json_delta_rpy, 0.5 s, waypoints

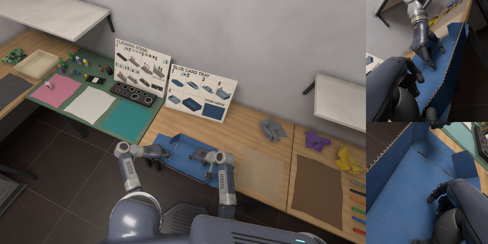R 422 57 16, 1 0 -100, 29 96 0, 47, tips 13 4 123, 15 90 124, 6 43 74, -10 40 66, -21 39 60. L 383 255 55, 13 -42 -90, -28 85 -44, 29, tips 16 -16 107, 16 -77 107, 6 -43 74, -10 -40 66, -21 -39 60. Base. Camera 96 121 1004, 50 7 -86, 21 -98 5

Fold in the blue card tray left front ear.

{"right": {"position": {"x": -0.1, "y": -0.4, "z": -8.4}, "rotation": {"roll": 0.2, "pitch": 0.0, "yaw": 0.2}, "grip": 0.32, "thumb": {"thumb_x": -0.1, "thumb_y": 11.5, "thumb_z": 0.0}, "index": {"index_x": 0.1, "index_y": -1.0, "index_z": 0.2}, "middle": {"middle_x": 0.0, "middle_y": 0.0, "middle_z": 0.4}, "ring": {"ring_x": 0.0, "ring_y": 0.1, "ring_z": 0.2}, "little": {"little_x": 0.3, "little_y": 0.0, "little_z": 0.1}}, "left": {"position": {"x": 21.3, "y": -28.5, "z": 12.3}, "rotation": {"roll": 0.1, "pitch": 0.0, "yaw": -8.0}, "grip": 0.29, "thumb": {"thumb_x": -0.5, "thumb_y": -0.6, "thumb_z": -0.3}, "index": {"index_x": -0.1, "index_y": -0.1, "index_z": 0.0}, "middle": {"middle_x": 0.8, "middle_y": 0.0, "middle_z": 0.2}, "ring": {"ring_x": -0.8, "ring_y": -0.1, "ring_z": 0.0}, "little": {"little_x": 0.0, "little_y": -0.2, "little_z": -0.2}}}
